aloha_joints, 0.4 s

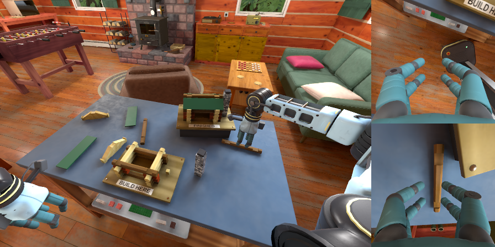R joints 69 80 -78 95 -94 81 -121, 442 -449 64, 0 0 -100, 73 -69 0, 31, tips 19 -24 131, 19 24 131, -19 24 131, -19 -23 131. L joints 86 70 -84 127 -90 92 -55, 380 243 140, 0 0 -100, -37 -93 0, 31, tips 18 24 131, 19 -23 131, -19 -24 131, -19 24 131. Torso joints 666. Base. Head -23 42. Camera 129 -34 573, 68 -29 -67, -39 -92 0
[1.494, 1.223, -1.464, 2.225, -1.574, 1.610, -0.953, 0.28, 0.018, 0.024, 0.131, 0.019, -0.023, 0.131, -0.019, -0.024, 0.131, -0.019, 0.024, 0.131, 1.206, 1.394, -1.367, 1.661, -1.646, 1.417, -2.118, 0.28, 0.019, -0.024, 0.131, 0.019, 0.024, 0.131, -0.019, 0.024, 0.131, -0.019, -0.023, 0.131, 0.666, 0.000, 0.000, 0.000, -0.401, 0.732]

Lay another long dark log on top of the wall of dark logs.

[1.495, 1.224, -1.464, 2.227, -1.574, 1.611, -0.952, 0.28, 0.018, 0.024, 0.131, 0.019, -0.024, 0.131, -0.019, -0.024, 0.131, -0.019, 0.025, 0.131, 1.207, 1.371, -1.362, 1.595, -1.649, 1.422, -2.160, 0.28, 0.019, -0.024, 0.131, 0.019, 0.023, 0.131, -0.019, 0.023, 0.131, -0.019, -0.023, 0.131, 0.666, 0.000, 0.000, 0.000, -0.400, 0.732]
